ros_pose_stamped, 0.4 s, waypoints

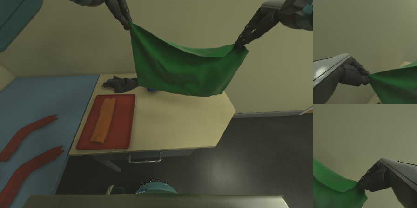R 503 -254 1209, 37 20 -91, 92 -17 34, 0, tips 13 42 125, 21 45 124, 5 50 125. L 590 96 1224, 26 -34 -90, -91 23 -35, 0, tips 14 -46 124, 23 -51 126, 4 -44 123. Base. Head 0 52. Camera 142 0 1360, 62 0 -78, 0 -100 0
right_pose: {position: {x: 0.5026, y: -0.2535, z: 1.2093}, orientation: {x: 0.736, y: 0.642, z: 0.211, w: 0.046}}
right_gripper: {position: 0.0000}
right_thumb: {thumb_x: 0.0127, thumb_y: 0.0417, thumb_z: 0.1250}
right_index: {index_x: 0.0208, index_y: 0.0454, index_z: 0.1239}
right_middle: {middle_x: 0.0045, middle_y: 0.0497, middle_z: 0.1250}
left_pose: {position: {x: 0.5900, y: 0.0960, z: 1.2243}, orientation: {x: -0.579, y: 0.785, z: -0.218, w: 0.003}}
left_gripper: {position: 0.0000}
left_thumb: {thumb_x: 0.0144, thumb_y: -0.0462, thumb_z: 0.1241}
left_index: {index_x: 0.0229, index_y: -0.0508, index_z: 0.1259}
left_middle: {middle_x: 0.0043, middle_y: -0.0441, middle_z: 0.1229}
base: {forward: 0.0000, left: 0.0000, turn_left: 0.000}
head: {pan: 0.001, tilt: 0.900}

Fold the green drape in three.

right_pose: {position: {x: 0.5128, y: -0.2219, z: 1.1834}, orientation: {x: 0.737, y: 0.641, z: 0.210, w: 0.050}}
right_thumb: {thumb_x: 0.0181, thumb_y: 0.0702, thumb_z: 0.1121}
right_index: {index_x: 0.0189, index_y: 0.0310, index_z: 0.1169}
right_middle: {middle_x: 0.0052, middle_y: 0.0415, middle_z: 0.1205}
left_pose: {position: {x: 0.5876, y: 0.0778, z: 1.2581}, orientation: {x: -0.613, y: 0.757, z: -0.226, w: 0.023}}
left_thumb: {thumb_x: 0.0180, thumb_y: -0.0708, thumb_z: 0.1125}
left_index: {index_x: 0.0186, index_y: -0.0316, index_z: 0.1162}
left_middle: {middle_x: 0.0049, middle_y: -0.0395, middle_z: 0.1203}
base: {forward: 0.0001, left: -0.0001, turn_left: 0.000}
head: {pan: 0.001, tilt: 0.899}
